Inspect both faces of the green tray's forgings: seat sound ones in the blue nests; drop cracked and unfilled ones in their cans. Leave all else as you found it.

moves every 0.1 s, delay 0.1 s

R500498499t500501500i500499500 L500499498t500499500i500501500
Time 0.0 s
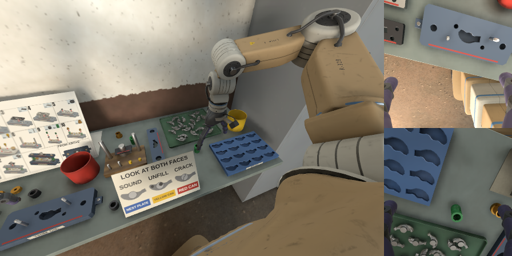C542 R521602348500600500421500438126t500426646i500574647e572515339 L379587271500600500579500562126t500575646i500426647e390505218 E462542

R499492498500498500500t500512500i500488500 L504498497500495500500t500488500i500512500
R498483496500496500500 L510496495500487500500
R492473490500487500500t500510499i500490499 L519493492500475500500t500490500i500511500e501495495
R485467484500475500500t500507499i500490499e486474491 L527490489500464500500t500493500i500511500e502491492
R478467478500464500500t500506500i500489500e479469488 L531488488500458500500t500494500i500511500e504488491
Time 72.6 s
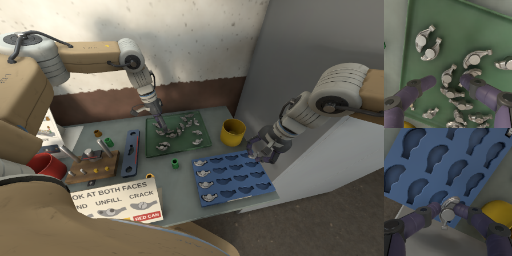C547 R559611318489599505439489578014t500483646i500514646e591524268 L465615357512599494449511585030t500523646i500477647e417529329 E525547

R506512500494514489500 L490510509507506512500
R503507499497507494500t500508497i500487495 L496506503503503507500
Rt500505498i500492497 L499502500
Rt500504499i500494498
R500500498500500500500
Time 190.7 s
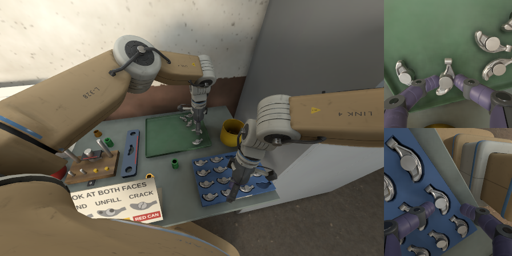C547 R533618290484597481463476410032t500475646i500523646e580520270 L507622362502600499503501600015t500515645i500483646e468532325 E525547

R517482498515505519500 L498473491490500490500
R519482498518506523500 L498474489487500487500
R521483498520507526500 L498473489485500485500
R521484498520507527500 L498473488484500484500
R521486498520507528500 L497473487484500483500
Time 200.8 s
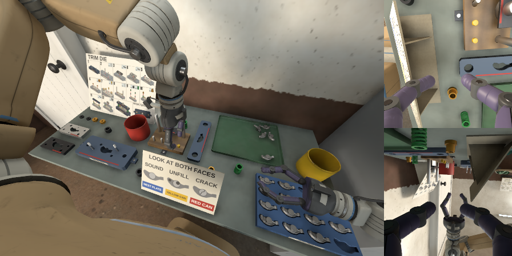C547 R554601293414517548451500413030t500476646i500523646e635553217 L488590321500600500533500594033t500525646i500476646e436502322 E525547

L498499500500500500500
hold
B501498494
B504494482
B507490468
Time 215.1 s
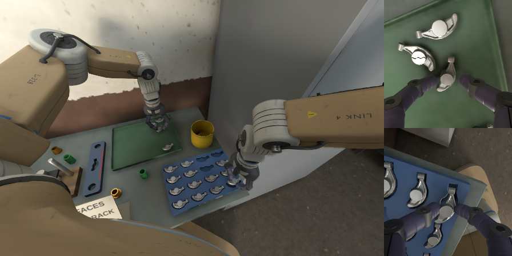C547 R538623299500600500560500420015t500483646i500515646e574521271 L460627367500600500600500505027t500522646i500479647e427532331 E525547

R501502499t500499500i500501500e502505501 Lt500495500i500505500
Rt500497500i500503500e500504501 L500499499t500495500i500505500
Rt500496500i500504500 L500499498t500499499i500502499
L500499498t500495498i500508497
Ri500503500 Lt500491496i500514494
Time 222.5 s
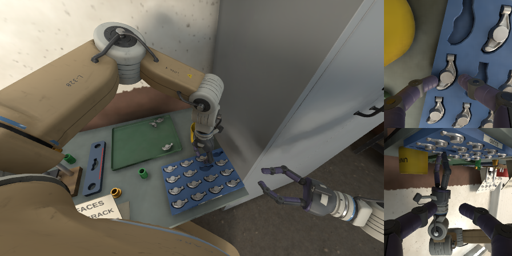C547 R554601293414517548452500413027t500478646i500522647e635556214 L510623324500600500561500420026t500521646i500479646e462527327 E525547

L490483503501481500500
L484486505500470500500
L479489508499460500500
L477492509500453500500e478494505
L476494509500450500500e480493503
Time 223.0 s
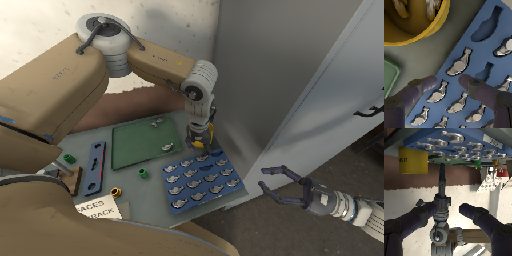C547 R554601293414517548452500412027t500478646i500522647e635556214 L503616327500600500591500458026t500522646i500479646e453524330 E525547

R499498499 L476495509500451500500e477497504
L475496509500451500500e476500504
L475497509500450500500e478497502
L475498509500450500500e480498501
L476499509500450500500
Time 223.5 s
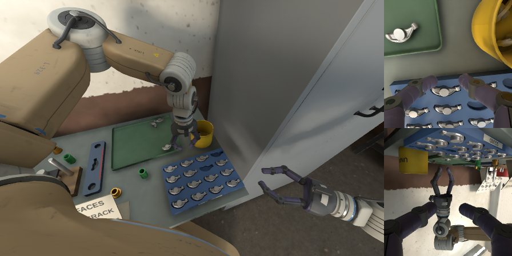C547 R555601293414517548452500412027t500478646i500522647e635556214 L491614332501600500590499543026t500522646i500479646e441522331 E525547

L476499510500449500500
L475500509500449500500e480501500
L475502509500450501500e482498499
L477502508500453500500e483502499
L478504508500454500500
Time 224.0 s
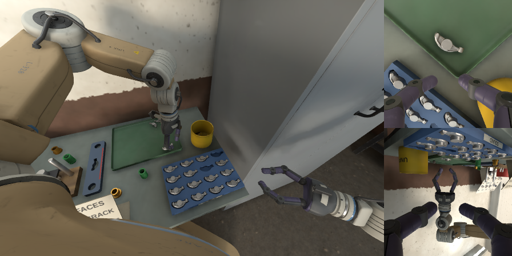C547 R555601293414517548452500412027t500478646i500522647e635556214 L479615337500600501523500597026t500522646i500479646e429523331 E525547

L482505507500463500500
L487507504500473500500
L492505502500484500500
L496502500
hold
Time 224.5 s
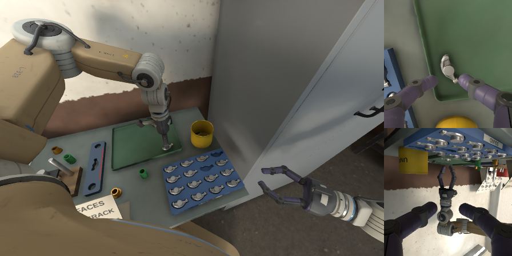C547 R555601293414517548452500413027t500478646i500522647e635556214 L472619340500600500472500596026t500522646i500479646e424527331 E525547

L500499499500500500500
hold
hold
hold
L499507499
L499515499
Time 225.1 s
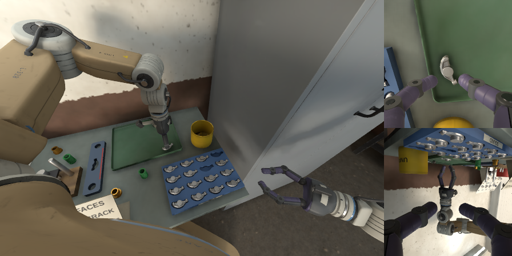C547 R555601293414517548452500413027t500478646i500522647e635556214 L472619340500600500472500596026t500522646i500479646e424528331 E525547

L499516499
L500511500
L499505503
L497501506
L497499508
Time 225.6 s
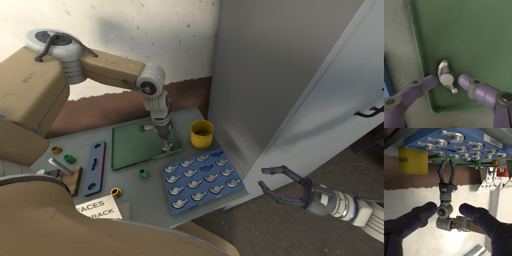C547 R555601293414517548452500413027t500478646i500522647e635556214 L472625341500600500472500596026t500522646i500479646e425531331 E525547

L497498509
L497498508
L497498508
L497499505
L498499502
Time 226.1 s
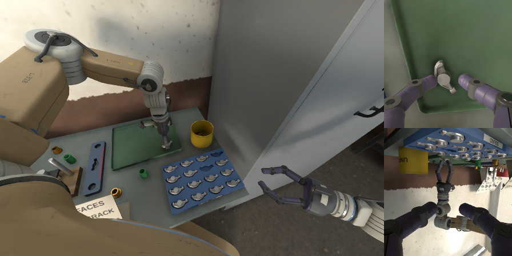C547 R555601293414517548452500413027t500478646i500522647e635556214 L471625346500600500472500596026t500522646i500479646e425531331 E525547

L500499497
L501499493
hold
hold
hold
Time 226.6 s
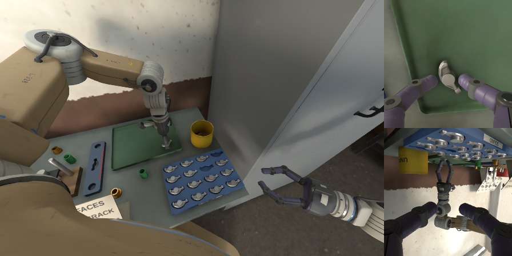C547 R555601293414517548452500412027t500478646i500522647e635556214 L471625345500600500472500596026t500522646i500479646e425531331 E525547

L500499499500495500500
L500500498500490500500
L500503498500492500500
L499505499t500496500i500504500
L499505499
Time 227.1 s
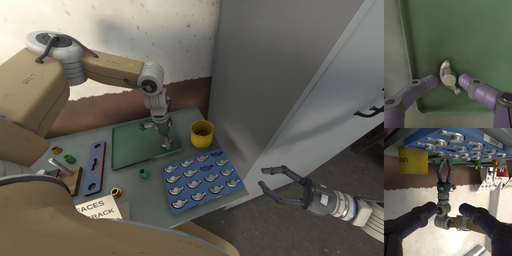C547 R555601293414517548452500413027t500478646i500522647e635556214 L471627344500600500463500593025t500521646i500479646e425533332 E525547

Lt500496500i500504500
L500500499t500496500i500504500
Lt500501500i500501500
Lt500497499i500506498
Lt500493497i500512495
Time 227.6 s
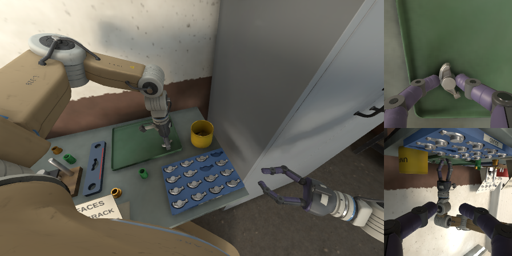C547 R555601293414517548452500413027t500478646i500522647e635556214 L471628344500600500463500593019t500518646i500482647e425533332 E525547

L499498499t500489496i500515494
L499491499e503492499
L500482499i500514495
L502475498499500498500
L507472496497501495500
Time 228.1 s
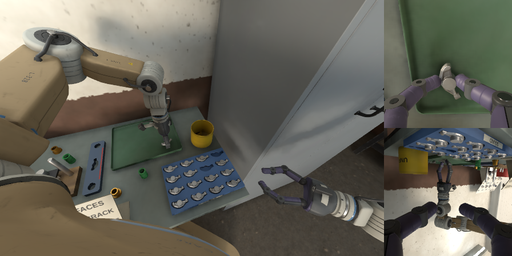C547 R555600293414517548452500413027t500478646i500522647e635556214 L471623344500600500463500593016t500517645i500484646e424528331 E525547

L515469493493503490500
L524467489489505485500
L530467487487506480500
L534468486486507477500
L536470485486507476500
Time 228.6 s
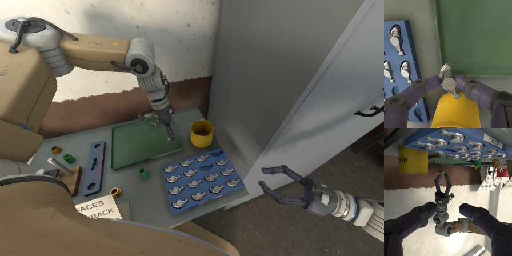C547 R555600293414517548452500412027t500478646i500522647e635556214 L483607340524596484472523593016t500517645i500484646e417526329 E525547

L537472485487506475500
L534475486488506476500
L530478487489505478500
L523484490492503483500
L516489493495502488500
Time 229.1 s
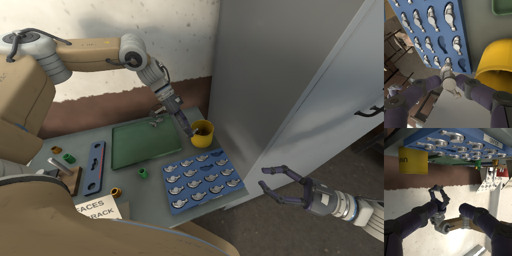C547 R555600293414517548452500413027t500478646i500522647e635556214 L502593332557572461498549587016t500517645i500484646e414533329 E525547

L508494496497501494500
hold
hold
hold
L504503498504501503500
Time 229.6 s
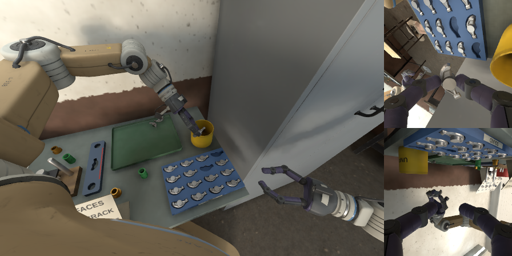C547 R555600293414517548452500413027t500478646i500522647e635556214 L505592331560568458502551586016t500517645i500484646e414534329 E525547

L510509498508502508500e523489505
L519516497514503515500e541483508
L525522497518504520500e558479507
L529526496521505523500
L530528496521505525500
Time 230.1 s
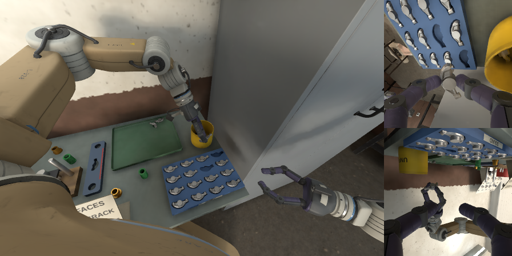C547 R555601293414517548452500412027t500478646i500522647e635556214 L514603331537589474497529596016t500517645i500484646e436527332 E525547

L530529496521505525500
L527528496518505523500
L520522497514504517500
L513517497510503512500
L504509499
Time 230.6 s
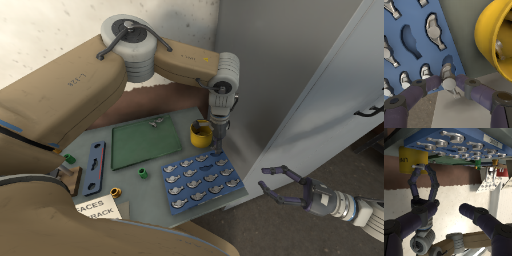C547 R554601293414517548452500413027t500478646i500522647e634556214 L525616331502600499499501600016t500517645i500484646e474526321 E525547

L500503499
hold
hold
L499503498
L499507497500501500500
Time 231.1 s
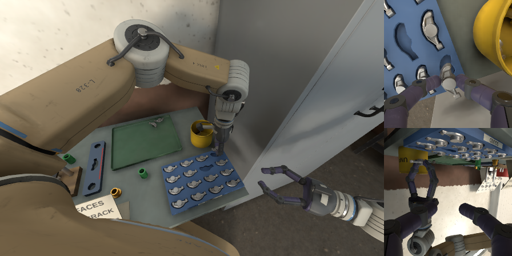C547 R554601293414517548452500412027t500478646i500522647e635556214 L526618330500600500499500600016t500517645i500484646e476527320 E525547

L498510498
L498511499
L498510499
L499507499t500492497i500511496
L499504500t500497499i500504499
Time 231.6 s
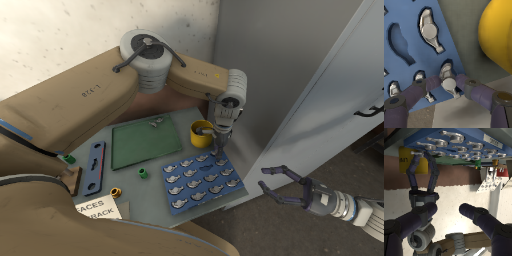C547 R554601293414517548452500413027t500478646i500522647e635556214 L526623330500600500500500600016t500517645i500484646e477530321 E525547

Lt500501500i500499500
L498500499t500503500i500497500
Lt500503500
hold
Li500498500
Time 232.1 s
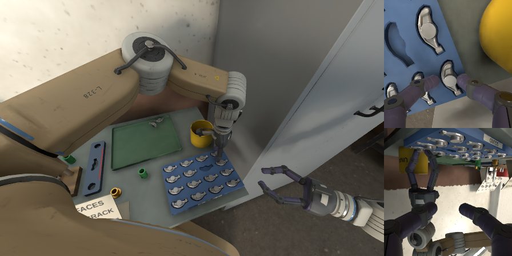C547 R554601293414517548452500413027t500478646i500522647e635556214 L526624330500600500500500600023t500520646i500481646e477531321 E525547

hold
L498497499t500501500
L498489500i500499500
L497477501500499500500t500503500i500497500
L492463504500496500500
L486453509500493500500
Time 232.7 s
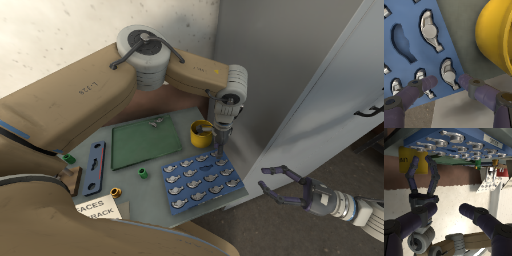C547 R554601293414517548452500412027t500478646i500522647e635556214 L525616331500600500498500600029t500523646i500478646e474526321 E525547

L474450518500487500500e478466503
L464455526500482500500e471467504
L455462533500477500500e465471505
L451471536499474500500e466478504
L448480539499472500500
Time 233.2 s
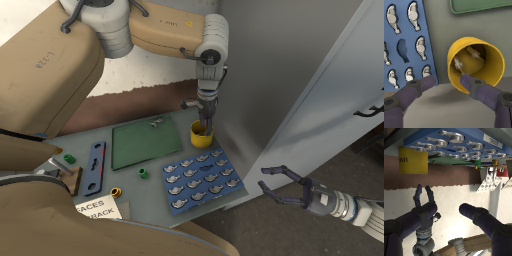C547 R554601293414517548452500412027t500478646i500522647e635556214 L507595345501600500465500594030t500523646i500477646e457510324 E525547

L448487539500472501500
L446494541500472501500
L447500540500472500500
L447508540500472500500
L449514538501473501500
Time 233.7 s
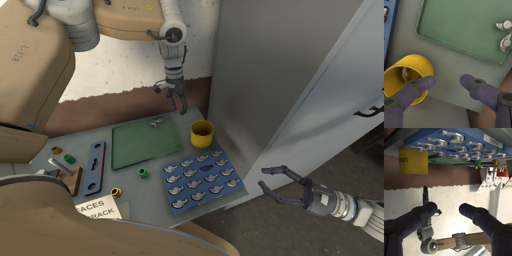C547 R555601293414517548452500413027t500478646i500522647e635556214 L480593365501600499424501566030t500523646i500477646e442512327 E525547

L450522537501474501500
L453530535501476501500
L462539528501480500500
L472543520501485500500
L485538511501492500500
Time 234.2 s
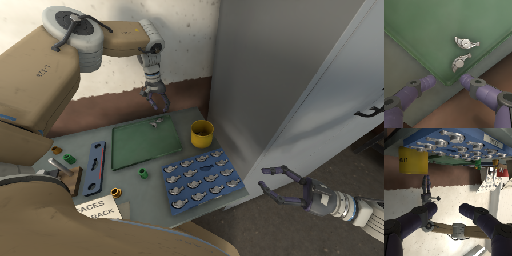C547 R555601293414517548452500413027t500478646i500522647e635556214 L459611382501600499405501531030t500523646i500477646e440527332 E525547

L494528504501497501500
L499515500
L500504498501500500500
hold
hold
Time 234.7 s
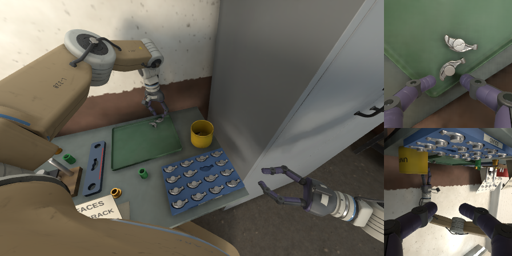C547 R554601293414517548452500413027t500478646i500522647e635556214 L457618383500600500404500529030t500523646i500477646e440532332 E525547

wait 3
L500498497
hold
hold
L499499498
hold
L499503498
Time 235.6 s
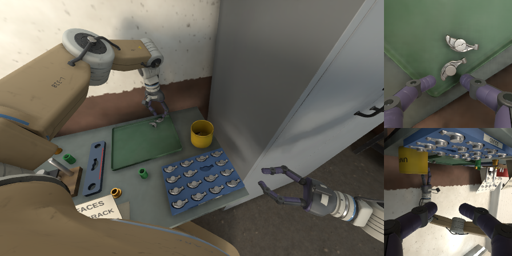C547 R555601293414517548452500412027t500478646i500522647e635556214 L458618383500600500404500529030t500523646i500477646e440532332 E525547

L500511498
L500516498
L499515498
L499511499
L499508498
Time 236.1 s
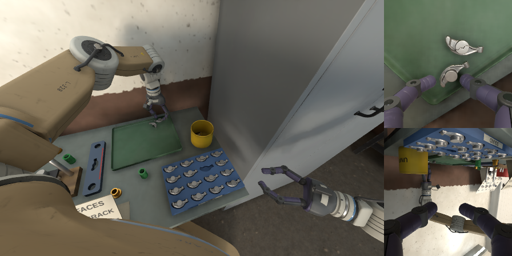C547 R555601293414517548452500413027t500478646i500522647e635556214 L458625383500600500404500529030t500523646i500477646e441537333 E525547

L500505498t500496500i500504500
L500503498
L500501498t500496500i500504500
Lt500496500i500504500
Lt500496500i500504500
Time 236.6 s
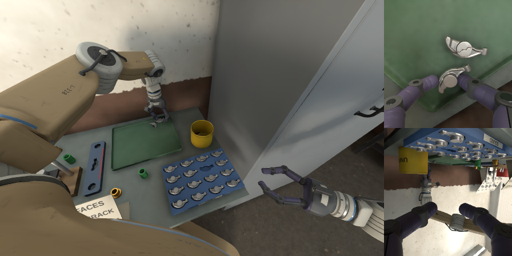C547 R555601293414517548452500413027t500478646i500522647e635556214 L458627383500600500404500529022t500519646i500480646e442538333 E525547

Lt500501500i500501500
Lt500497499i500507498
R494498499502499499500 L499494498t500492497i500513495
R484496499507498499500 L499485498t500489496i500515494
R470493499514495498500 L500479494499501498500
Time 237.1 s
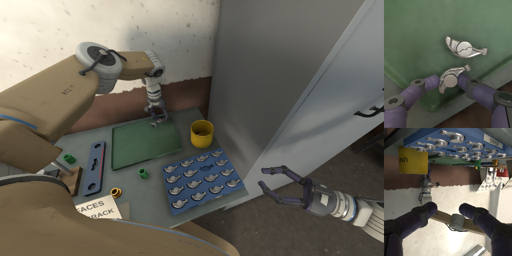C547 R553600293414517547452502412027t500478646i500522647e635557215 L458626383500600500404500529019t500518646i500483646e442537333 E525547

R457491499520493497500 L503477488498503496500t500489496i500515495
R457491499520494496500 L508478479496506490500
R471493499513497498500 L514479468494511484500
R482495499508498499500 L519480459493514479500
R487497499506499499500 L522480453492516475500
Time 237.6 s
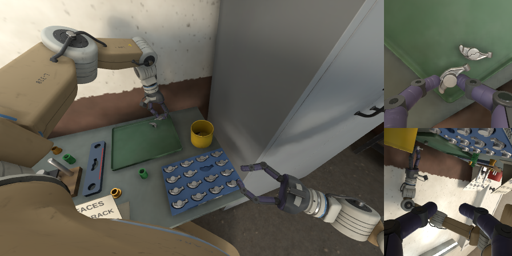C547 R536597292410508543461528413027t500478646i500522647e631562224 L463615374516598494410517539018t500517645i500483646e424529331 E525547

R488498499505499499500e495502511 L524482450493517473500
R488497500505499500500 L525483450495517471500
R488497500505499500500 L526485450496516471500
R488497499505499499500 L526485449497515470500
R489497499505499499500 L526486449498514469500
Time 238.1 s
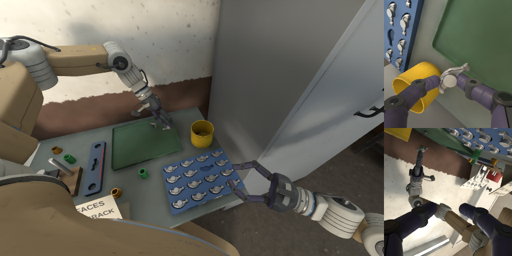C547 R530596293409505542463537415027t500478646i500522647e629564228 L477607350554580476441557558018t500517645i500483646e402536323 E525547

R490497500505499500500 L527487449499513468500
R492498500504499500500 L527488450500511469500
R494498500 L528488449502509468500
R495498499502500499500 L528488449503508468500
R495498499 L529488449503507468500
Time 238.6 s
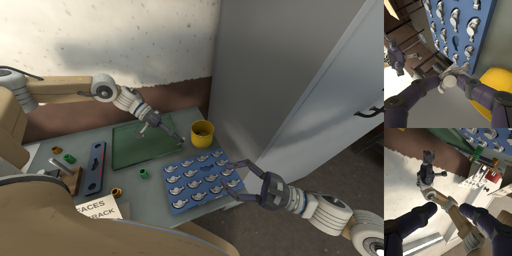C547 R525596294409503541464543417027t500478646i500522647e627566231 L492600324582543463491574567018t500517645i500483646e391548315 E525547

R495498500501500500500 L529489452503505470500
R495499500502499500500 L529491454503503471500
R495499500 L525493462502501477500
R495498499502500500500 L521495471502500484500e515522504
R496498499 L514497482501500491500e512512505
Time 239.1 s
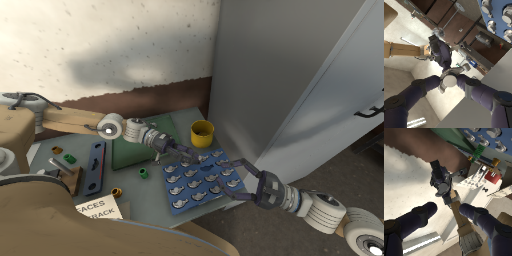C547 R522595294408502540465545418027t500478646i500522647e625567233 L506595303591505459529565570018t500517645i500483646e395561315 E525547

L507498491500500496500
hold
hold
R500499499
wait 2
R501499499 L500499500
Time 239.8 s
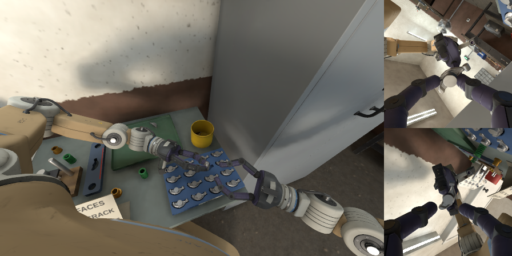C547 R522595294409502540465546418027t500478646i500522647e625567233 L509594300591500459532563571018t500517645i500483646e396562316 E525547

hold
L501499499
hold
hold
R491500502503499500500
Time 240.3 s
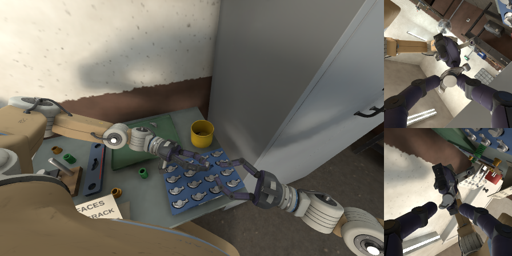C547 R522595294409502540465546418027t500478646i500522647e625567233 L509594300591500459532563571018t500517645i500483646e396562316 E525547

R482501504506498500500
R480500505 L499499499
R485499505
R490498503
R493499502t500505500i500495500
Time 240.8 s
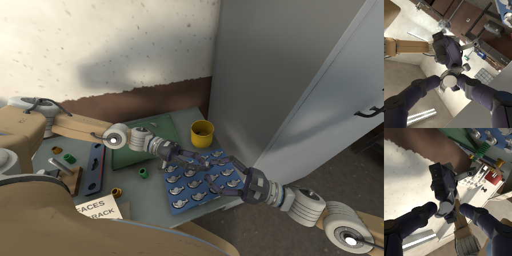C547 R514595297408500539466550420027t500478646i500522647e620571239 L509595300591500459532563571018t500517645i500483646e396562316 E525547

R495499501
Rt500505500i500495500
R499499499t500499500i500495500
Rt500499500i500495500
Rt500504499i500496499
Rt500510497i500492496
Rt500514495i500486494 Lt500492498i500512496
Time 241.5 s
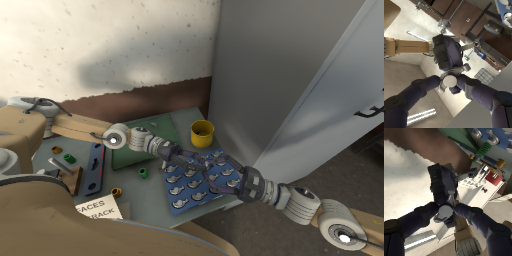C547 R513596297408500539466550420017t500482646i500516647e619571240 L509595300591500459532563571018t500517645i500483646e396562316 E525547

Lt500497499i500504499
Ri500485494 Lt500501500i500499500
Lt500503500i500497500
Lt500504500i500496500
hold
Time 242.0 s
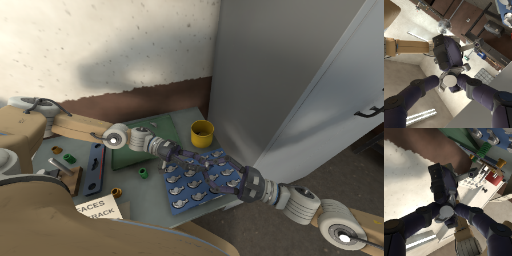C547 R513596297408500539466550420015t500483646i500516646e619571240 L509595300591500459532563571023t500520646i500480647e396562316 E525547

hold
L500499499t500501500i500498500
Lt500501500
hold
R501498498 L498499500t500501500
R504498497 L492499503
R508498495 L485499507501500500500
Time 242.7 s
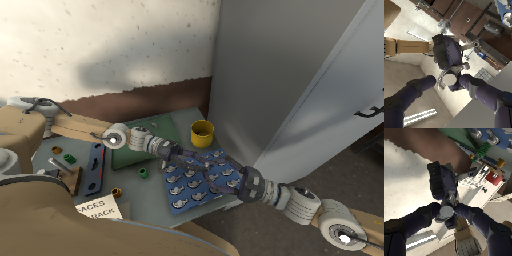C547 R514596297408500539466550420015t500484646i500516646e620571239 L507595301591500459532563571030t500524646i500477647e395562315 E525547

R510499495 L479500514505500503500
R511499495 L475502521510500508500i500501500
R513499495498500500500e507492495 L472505532516501513500t500496499i500507498
R515500495495501501500 L468507540520503517500t500500501i500501500
R515500496494502501500 L467508544522504520500t500497500i500505499
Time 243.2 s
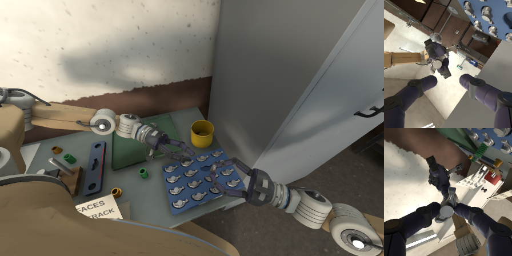C547 R519596295408501539466547419015t500484646i500516646e624568236 L494598314589523460523552582025t500522646i500480646e388551313 E525547

R516500496493502501500 L468508544523505521500t500501501i500498501
R519500497491503501500 L468508545524506522500
R521501498488504501500 L469509545524508522500t500501500
R522502499486505501500 L470510545523509523500
R521501499486506502500 L471510544522510523500e528474521
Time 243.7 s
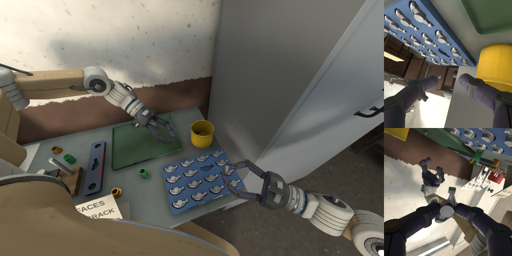C547 R529597295411507544460531414015t500484646i500516646e629565229 L476604338568567470519524595027t500522646i500479647e392540317 E525547

R520501499487506502500 L471511545521511524500e534472522
R519500499488506503500 L471512545520512525500
R517501500488505503500 L472513544519513526500
R516501500488505503500 L472513543518513526500
R513500500491505502500 L473514542517513526500
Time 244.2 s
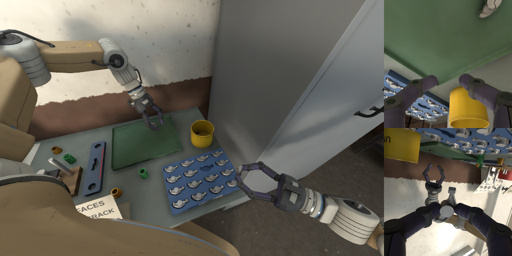C547 R538598295415514551450509414015t500484646i500516646e632561222 L460612361529595486534503594027t500522646i500479647e410528327 E525547

R510500499494504501500 L475514538515512524500
R507500499495503501500 L482513529511510518500
R506500499495502501500 L488512519507507513500
R504499499497502501500 L494508509504504507500
hold
